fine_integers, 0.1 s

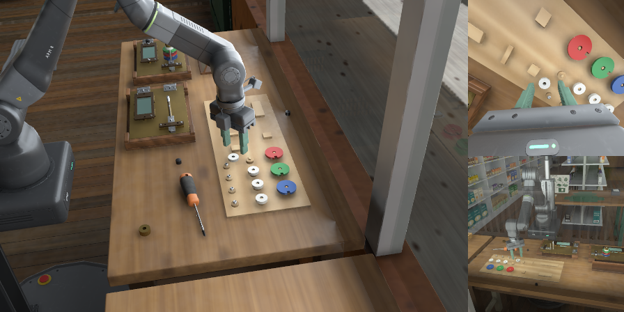R 616 -45 45, 4 2 -100, 65 -76 1, 48. Base. Camera 479 -1080 815, 10 79 -61, 99 -16 -4
61635,-4467,4482,-29397,-10811,-738,4764,0,0,0

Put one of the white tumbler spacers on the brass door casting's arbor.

61478,-4025,4306,-29108,-11875,-63,4764,-2,1,0
